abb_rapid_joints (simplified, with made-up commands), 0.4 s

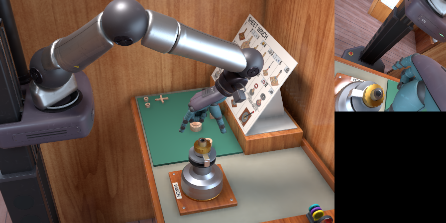R joints 46 56 47 80 151 -97 20, 456 -153 244, 0 0 -100, -97 26 0, 71, tips 15 -12 123, 16 106 123, 6 43 75, -10 40 66, -22 39 59. Torso joints 801. Base. Camera 206 -1041 954, 14 81 -57, 98 -19 -3
MoveAbsJ [46.2,55.8,46.6,80.1,150.9,-97.2,20.0], v10, fine, tool0;
g_MoveTo 71.4;
Set_thumb [15.1,-12.1,123.0];
Set_index [15.6,105.5,123.5];
Set_middle [6.0,43.1,74.7];
Set_ring [-9.8,40.2,66.0];
Set_little [-21.6,38.9,59.4];
Set_torso [801.4];
Set_base [0.0,0.0,0.0];

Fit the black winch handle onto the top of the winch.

MoveAbsJ [38.4,50.8,33.2,80.2,158.8,-94.0,12.4], v150, fine, tool0;
g_MoveTo 63.3;
Set_thumb [15.1,-3.1,124.0];
Set_index [15.5,95.0,125.0];
Set_middle [6.0,43.0,74.6];
Set_ring [-9.8,40.2,66.1];
Set_little [-21.4,38.9,59.4];
Set_base [0.1,0.0,0.0];
